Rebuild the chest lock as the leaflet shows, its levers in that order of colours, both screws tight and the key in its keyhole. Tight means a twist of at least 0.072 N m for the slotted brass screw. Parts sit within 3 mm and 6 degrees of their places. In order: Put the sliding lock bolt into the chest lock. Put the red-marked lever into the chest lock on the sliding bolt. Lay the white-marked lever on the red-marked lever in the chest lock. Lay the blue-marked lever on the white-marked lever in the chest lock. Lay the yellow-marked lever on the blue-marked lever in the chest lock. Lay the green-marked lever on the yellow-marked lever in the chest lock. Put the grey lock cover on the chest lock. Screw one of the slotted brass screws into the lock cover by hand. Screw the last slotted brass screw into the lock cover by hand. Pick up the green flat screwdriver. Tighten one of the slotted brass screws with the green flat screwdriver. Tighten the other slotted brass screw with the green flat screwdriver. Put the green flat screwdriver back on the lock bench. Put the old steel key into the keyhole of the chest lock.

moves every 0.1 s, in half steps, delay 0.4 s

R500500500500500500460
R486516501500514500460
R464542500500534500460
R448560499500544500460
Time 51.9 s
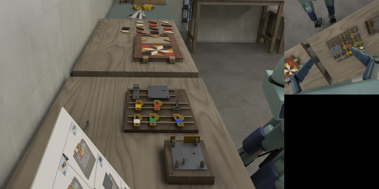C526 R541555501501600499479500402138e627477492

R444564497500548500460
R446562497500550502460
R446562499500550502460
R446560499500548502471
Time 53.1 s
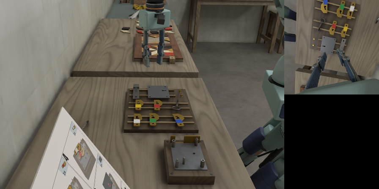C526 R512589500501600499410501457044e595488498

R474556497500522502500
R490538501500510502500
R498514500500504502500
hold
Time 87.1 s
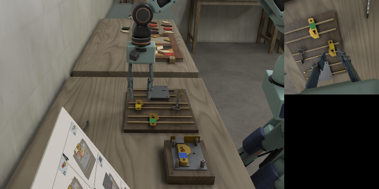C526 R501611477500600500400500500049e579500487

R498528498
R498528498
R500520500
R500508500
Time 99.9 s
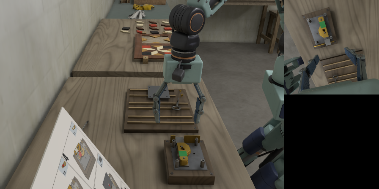C526 R528604427500600500400500499102e593492468

R488506599
R488506601
R490506601
R488504599
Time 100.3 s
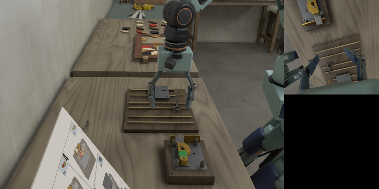C526 R525605449500600500400500499102e595489476

R488504601
R488506601
R488508599
R489510593
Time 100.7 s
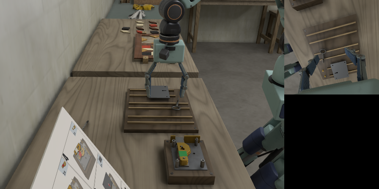C526 R523606471500600500400500499102e595488484

R492520567
R496530538
R499522514
R500508504
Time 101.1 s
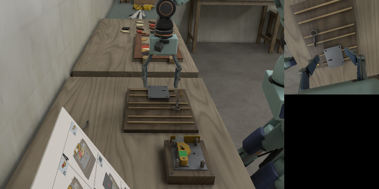C526 R520607493500600500400500499102e594488491

hold
R500500498
hold
hold
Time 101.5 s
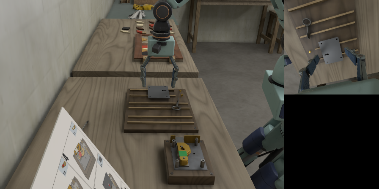C526 R519612501500600500400500499102e591490495

R500514498500500500492
R500528498
R500528498
R498518500500502500500
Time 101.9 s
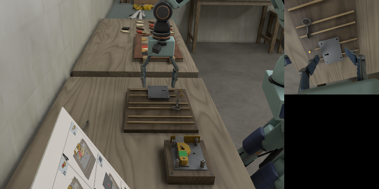C526 R519612501500600500400500499102e591490495

R500510500
hold
hold
R500498500500500500480
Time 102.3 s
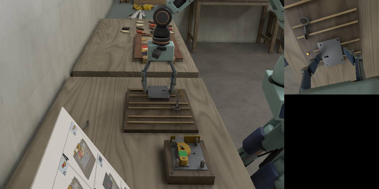C526 R519617500500600500400500499094e589492495

hold
hold
hold
hold
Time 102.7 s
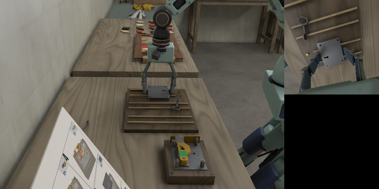C526 R519618500500600500400500500094e588493495

hold
R500486500
R500470498
R501446488
R504434470
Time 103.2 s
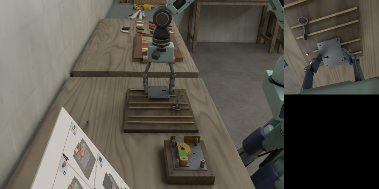C526 R519617500500600500400500500083e588492495

R508450437
R513480409
R516496397e509494473
R516496395
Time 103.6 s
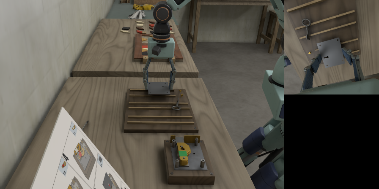C526 R519613500500600500400500500083e591490494

R516496395
R516496393
R514496395
R514496395
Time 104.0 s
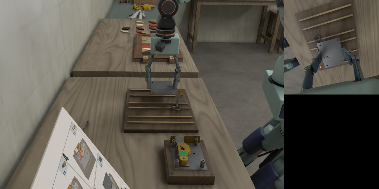C526 R522605482500600501400500500083e596487488

R514498395498500500500
R516496395
R516496395
R516496395
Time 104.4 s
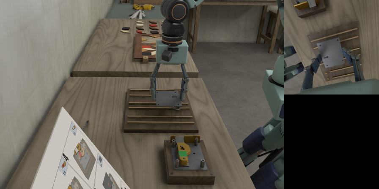C526 R525604459500600501400500500083e596487481

R514496395
R514496395
R516498395
R516500401
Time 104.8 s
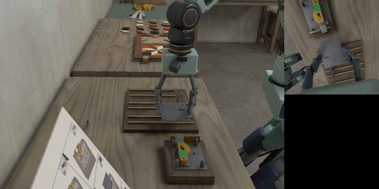C526 R529603436500600501400500500083e595489472

R510512425
R505524452
R503518480
hold
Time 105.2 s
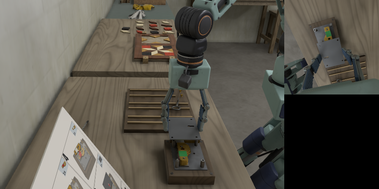C526 R532603412500600501400500500083e593494461

R500498502498500500500
hold
hold
R500502500
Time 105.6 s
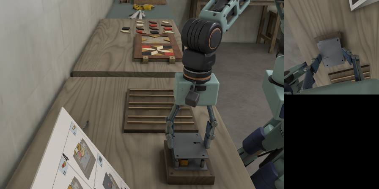C526 R534607401500600501400500500083e591498455

R500506498502500502500
R500508498
R500506500
R500506502
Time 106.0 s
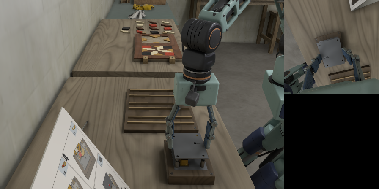C526 R534607401500600500400500500083e591498455

R500506502
R500506500
hold
hold
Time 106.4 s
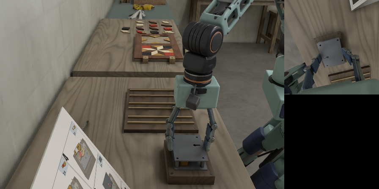C526 R534608400499600501400499500083e591499454

R500500500500500500513
hold
hold
hold
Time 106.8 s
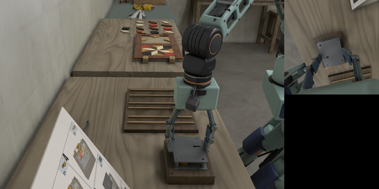C526 R534609401500600501400500500083e590499454

hold
hold
R500486500
R500474506500498500460
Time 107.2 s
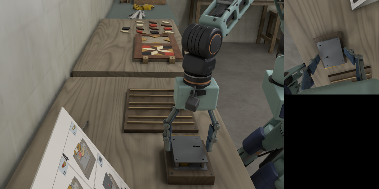C526 R534609401500600501400500500096e590499454

R504474538500482500460
R506482572500466500460
R507492594500456500460e514466565
R508500604502450500460
R508504606502450498464
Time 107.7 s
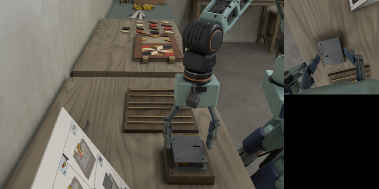C526 R534607401500600501400500499094e591498455

R510504606502450498500
R510504606500448498500
R508504608500448498500
R508504608502450500500
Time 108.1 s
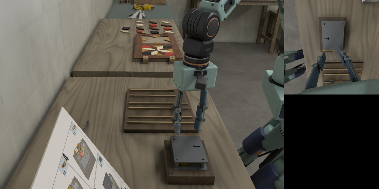C526 R535605420499600501405499468044e595491468

R508504606502450500500
R510504604502448498500
R508504606502448498500
R508504608502448500500
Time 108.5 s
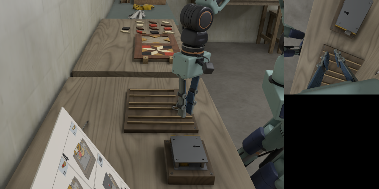C526 R537605443499600500424499435022e600485480

R510504608502448500500
R510504604502450500500
R507508596502452498500
R506520572502464498500
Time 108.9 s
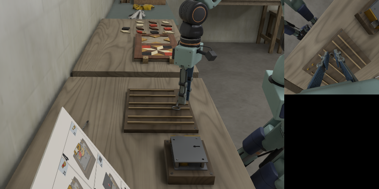C526 R539606466500600499454499411022e605483489

R504532544502478500500
R501522518
R500508506502498500500
R500500500
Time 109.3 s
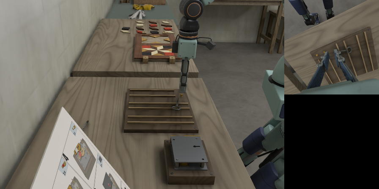C526 R541608489500600499490499400022e609481496

hold
R500502500
R500514500
R502526502
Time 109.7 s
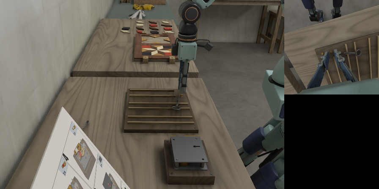C526 R542612495500600500500500400022e607483499

R502526502
R500518502
R500508500
hold
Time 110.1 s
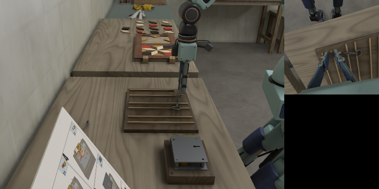C526 R542613495500600500500500400022e606483499

hold
R500500500500500500484
hold
hold
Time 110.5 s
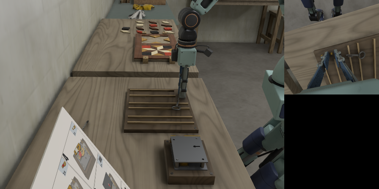C526 R542617495500600500500500400022e603484500

hold
hold
R500500500500500500497
R500500500500500500497
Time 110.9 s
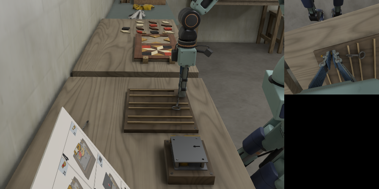C526 R542617495500600500500500400009e603484500

R500500500500500500497
R500500500500500500497
R500498500
R500486500
R500470498
R502440494
R501422484500492500500
R502438456500456500500
R500470428500416498500
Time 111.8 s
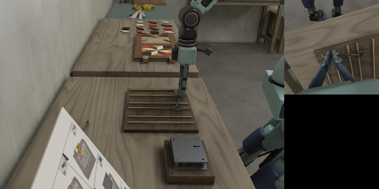C526 R542615495500600500500500400008e604484499

R499490410502396498500
R500498402502394500500
R502500402500396500500e480508499
R502500402500394498500
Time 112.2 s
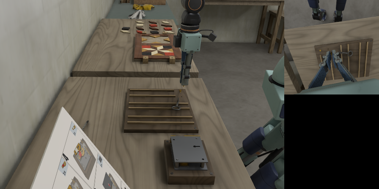C526 R542602488500600500523500403008e613480496

R501500404500396498500
R502500400498394500500
R500500400498396500500
R500498402500396500500
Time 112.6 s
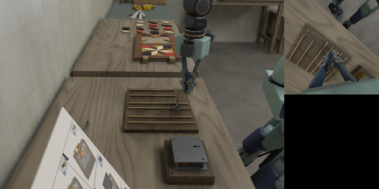C526 R543601467500600501586501449008e610481494

R500498400500396500500
R502500402500396500500
R503500404498396500500
R501500404498396500500
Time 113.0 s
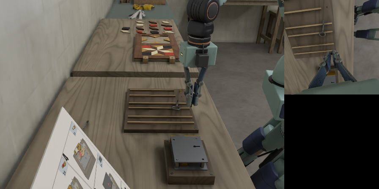C526 R543601446500600501596500527008e602484493

R501498404500396500500
R502500402500396500500
R502500402500396500500
R501500406500400500500
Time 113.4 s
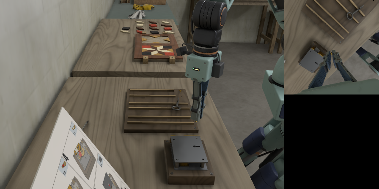C526 R543601424500600500548500588008e590491489

R501508418498412500500
R500518438498432500500
R500514466498462502500
hold
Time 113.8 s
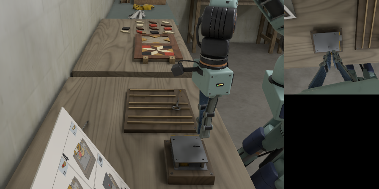C526 R543600403500600501471499596008e577502481

hold
hold
R494504496
R490508493
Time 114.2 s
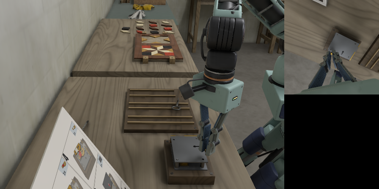C526 R544603391500600501434500575008e570511472

R490508493
R494508494
R498512496
R498514498
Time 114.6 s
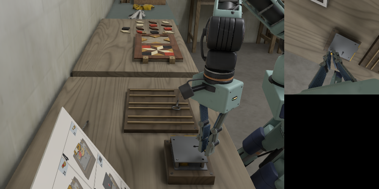C526 R543603391500600500435500576008e570511472

R500510500
hold
hold
hold
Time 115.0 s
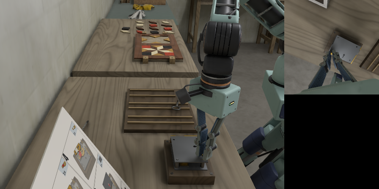C526 R542606390500600500435500576008e569513470

R500504500
R500508500500506500500
R500506500500546500500
R498504500500588498500e512488491
R498504500500606500500
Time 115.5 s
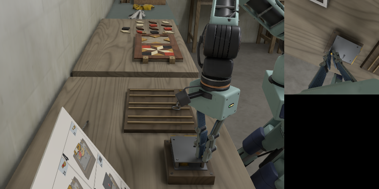C526 R542607390500600500435500576008e569514470

R498502500500610500500
R500502500500612500500
R500502500500610500500
R500502500500610500500
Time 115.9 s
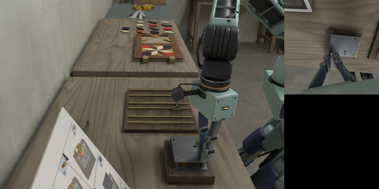C526 R542607390501600500473500596008e570512469

R500502500500608500500
R500502500500610500500
R500502500500610500500
R500502500500608500500
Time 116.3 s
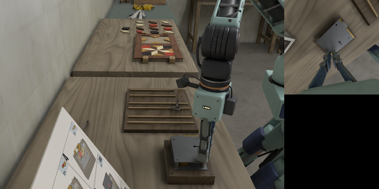C526 R542607390500600500554500584008e575508465

R500502500500610500500e519490485
R500502500500610500500
R500502500500610500500
R500502500500610500500
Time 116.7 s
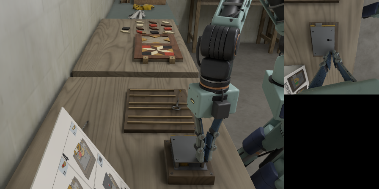C526 R542607390500600500599500516008e581504461

R500502500500608500500
R500502500500608500500
R500502500500610500500
R500500500500610500500
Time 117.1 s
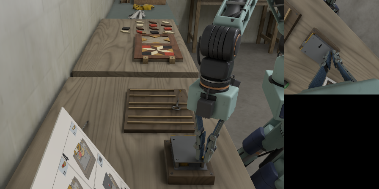C526 R542608390500600500578500437008e585502457

R500500500500610500500
R500500500500610500500
R500500500498610500500
R500500500500610500500
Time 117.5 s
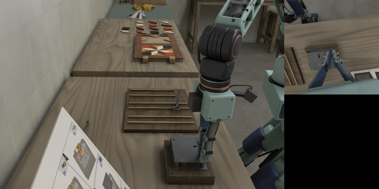C526 R542608390500600500506500400008e590500453

R500500500500610500500
R500500500500608502500
R500500500500610502500
R500500500500610500500
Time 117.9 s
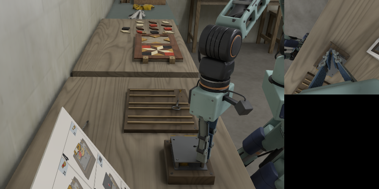C526 R541608390500600500430500429008e595499448

R500500500500608500500
R500500500500594502500
R500500500500582502500
R500500500500570500500e528508470
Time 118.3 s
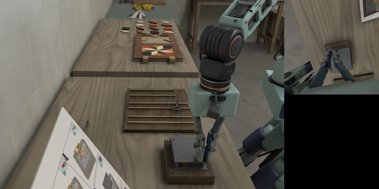C526 R541608390500600500400500504008e599499444

R500500500500540500500
hold
hold
R500500500500500500507
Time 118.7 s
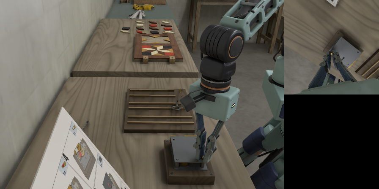C526 R541608390500600500426500567008e603500440

hold
hold
hold
R500500500500490500500
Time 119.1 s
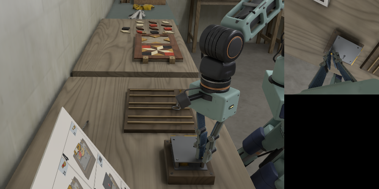C526 R541608390500600500434500575008e606501437

R500500500500450500500
R500500500500410500500
R500500502500392500500
R500500500500390500500
